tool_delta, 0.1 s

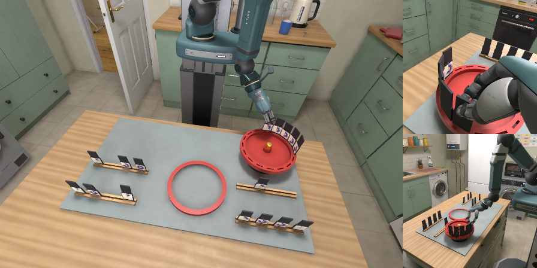R 306 521 602, 54 84 0, 0 0 -100, 1, tips 15 39 125, 21 56 125, 4 54 125. Base. Camera 1479, 3 72 69, 100 -5 0

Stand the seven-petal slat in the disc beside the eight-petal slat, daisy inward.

R500500500500500500508t500495500i500505500m500506500 B500500500
